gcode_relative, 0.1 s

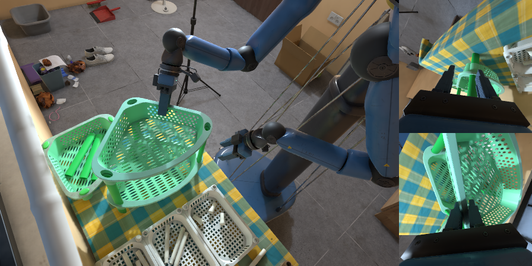R 534 126 297, 7 59 -80, 8 80 59, 19. L 295 155 139, 58 -10 -81, 11 99 -4, 50. Base. Camera 457 650 922, -7 -58 -81, -99 -6 13

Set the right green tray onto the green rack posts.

T1 G91 G1 X0.0 Y-0.4 Z1.0 A0.0 B0.0 C0.0 S0.2
